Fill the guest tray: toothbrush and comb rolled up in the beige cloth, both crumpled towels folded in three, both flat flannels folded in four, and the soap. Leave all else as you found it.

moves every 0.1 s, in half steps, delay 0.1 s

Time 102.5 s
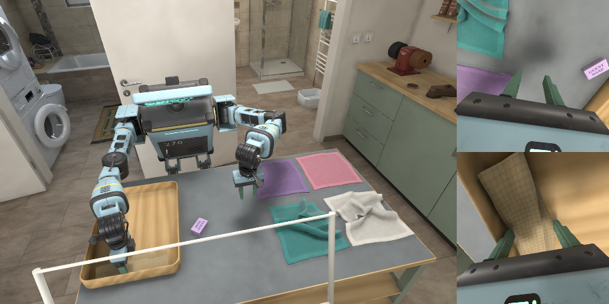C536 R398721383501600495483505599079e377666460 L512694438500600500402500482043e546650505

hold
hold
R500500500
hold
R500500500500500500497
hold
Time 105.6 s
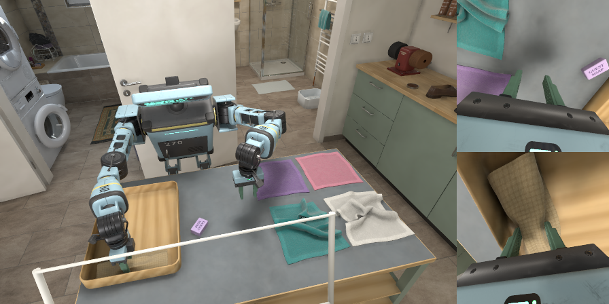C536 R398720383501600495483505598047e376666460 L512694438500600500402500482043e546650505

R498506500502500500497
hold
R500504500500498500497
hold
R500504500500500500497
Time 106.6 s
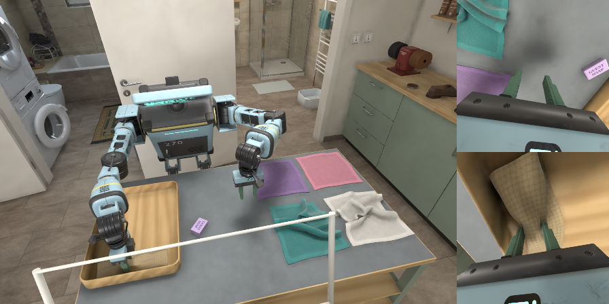C536 R398720383501600496483505598035e376666460 L512694438500600500402500482043e546650505

R500506500500500500497
R500506500
R498506500500500500497
hold
R500508500500500502497
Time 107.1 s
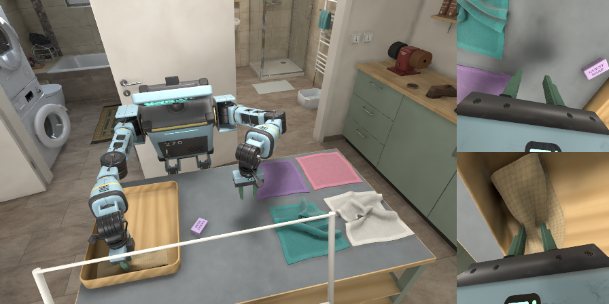C536 R398720383501600495483505598029e376666460 L512694438500600500402500482043e546650505

hold
R500506500500500500497
hold
R500504500500500500497
hold
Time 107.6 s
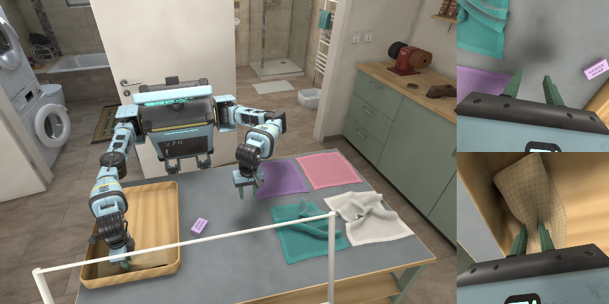C536 R398720383501600495483505598024e375666460 L512694438500600500402500482043e546650505

R500504500500500500497
R500504500500500500503
R500502500
R500498500502498500511
R500494500
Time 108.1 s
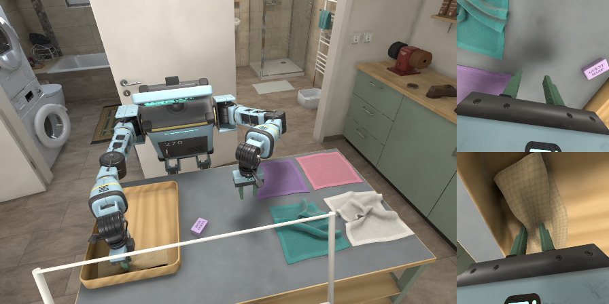C536 R398720383501600495483505598024e375666460 L512694438500600500402500482043e546650505

R502488502500500500520
R499482506502500500500
R496482509504500501524
R498486512504500501500
R498492512504502501512
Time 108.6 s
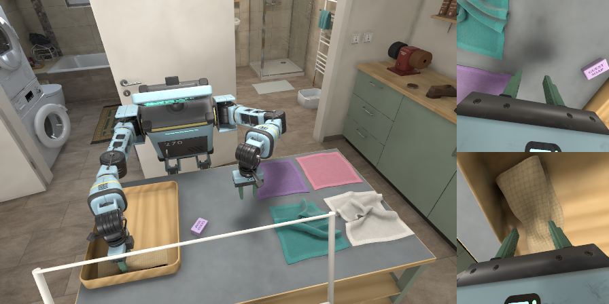C536 R398717385501600497483503598068e375664460 L511694438500600500402500482043e546650506

R498498510
R499500506502500500500
hold
hold
R500506502500500500497
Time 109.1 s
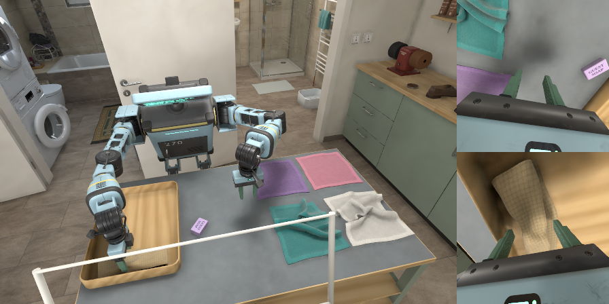C536 R397716387500600499483501599080e372663460 L511694438500600500402500482043e546650505

R499510504
R499512504500498500500
R499512504500498500497
R499510504
R499510504
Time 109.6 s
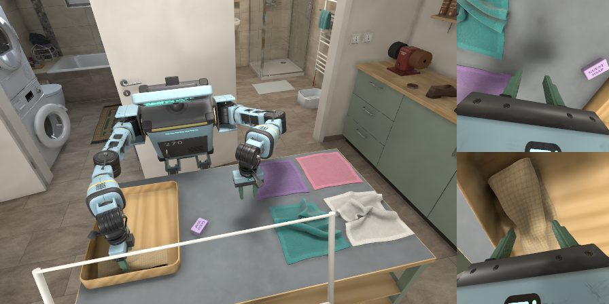C536 R397718388500600499482501598074e369664460 L512694438500600500402500482043e546650505

hold
hold
hold
R500500500500500500497
R500502500500500500497
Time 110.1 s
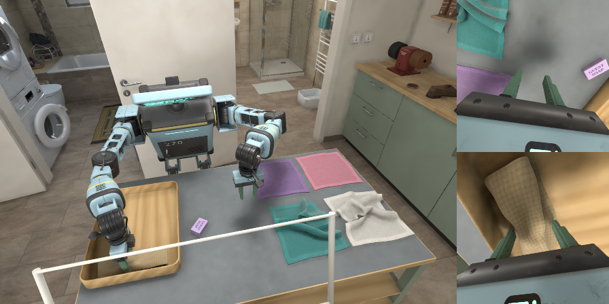C536 R397719388500600499482501598074e368664459 L512694438500600500402500482043e546650505

R500504500
R500506500
R500506500
R500506500
R500506500
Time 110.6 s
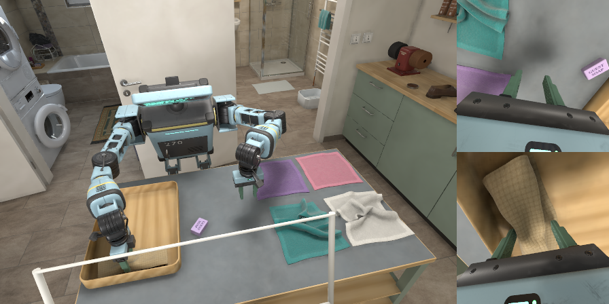C536 R397721388500600499482501598071e368665459 L512694438500600500402500482043e546650505

R500506500
R500504500
R500504500
R500506500
R500506500
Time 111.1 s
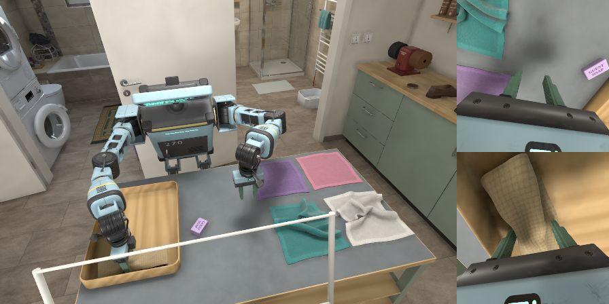C536 R397722388500600499482501598071e368666459 L512694438500600500402500482043e546650505

R500506500
hold
R500500500
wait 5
R500500500500500500496
hold
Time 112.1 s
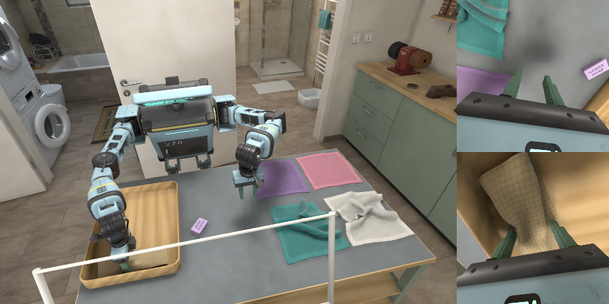C536 R397722388500600499482501598071e368666459 L512694438500600500402500482043e546650505

R498500500502500500497
hold
R500502500500500500497
hold
R500500498500500500497
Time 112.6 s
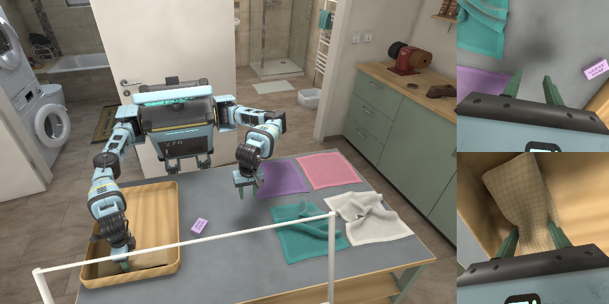C536 R397723388500600500482500598061e369666459 L512694438500600500402500482043e546650505

hold
R502502500502500500497
hold
R500500500500500500497
hold
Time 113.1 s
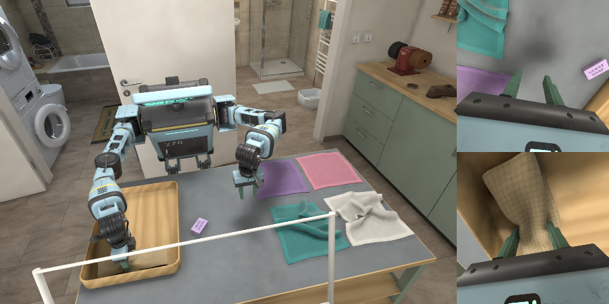C536 R397723388500600500482499598055e370666459 L512694438500600500402500482043e546650505

hold
R500500500500500500497
hold
R500502500500500500497
hold
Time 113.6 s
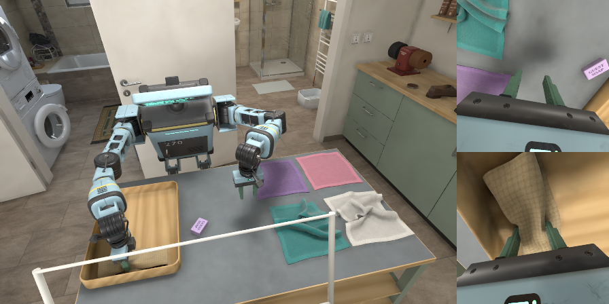C536 R397722388500600500482500598050e370666459 L512694438500600500402500482043e546650505

R500502500500500500497
hold
R500500500500500500497
hold
R500502500500500500497
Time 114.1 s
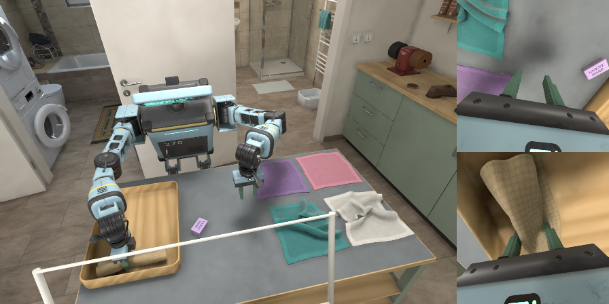C536 R397722388500600500483500598043e370666459 L512694438500600500402500482043e546650505

hold
R500500500500500500497
hold
R500500500500500500497
hold
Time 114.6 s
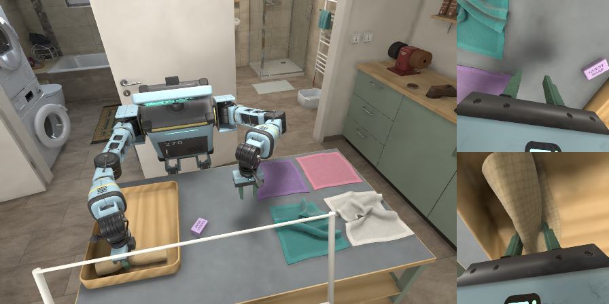C536 R397723388500600500483500598037e370666459 L512694438500600500402500482043e546650505

R500500500500500500497
hold
R500500500500500500497
hold
R500500500500500500497
